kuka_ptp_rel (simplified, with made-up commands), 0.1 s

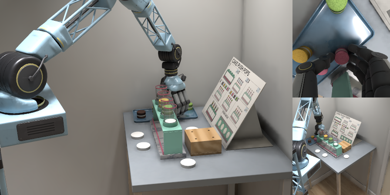R joints -24 56 5 85 -10 40 100, 745 337 36, 2 -4 -100, 41 -91 4, 37, tips 0 -30 175, 30 27 178, 0 30 178, -30 28 178. Torso joints 620. Base. Camera -34 -1367 761, 34 88 -33, 93 -37 -4

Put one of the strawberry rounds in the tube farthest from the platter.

PTP_REL {A1 0.01, A2 -0.47, A3 0.02, A4 0.14, A5 0.08, A6 0.32, A7 -0.06}
GRIP(21.7)
SET_thumb({thumb_x 0.0, thumb_y 1.3, thumb_z -0.4})
SET_ring({ring_x 0.0, ring_y -1.3, ring_z 0.0})
